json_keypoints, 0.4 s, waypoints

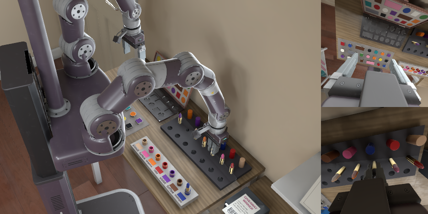R 483 -153 51, -1 0 -100, 28 -96 0, 13. L 294 275 254, 1 0 -100, 35 -94 0, 94. Base. Camera -28 -1000 1260, 23 67 -71, 94 -33 -1
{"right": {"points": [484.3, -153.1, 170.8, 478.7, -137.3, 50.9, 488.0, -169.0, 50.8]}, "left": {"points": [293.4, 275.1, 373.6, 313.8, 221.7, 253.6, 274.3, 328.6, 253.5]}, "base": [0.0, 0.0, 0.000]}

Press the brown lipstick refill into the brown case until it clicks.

{"right": {"points": [444.6, -173.7, 202.7, 440.8, -164.1, 82.7, 446.5, -183.3, 82.6]}, "left": {"points": [293.2, 275.2, 373.6, 313.6, 221.8, 253.7, 274.1, 328.8, 253.6]}, "base": [0.1, 0.0, 0.000]}
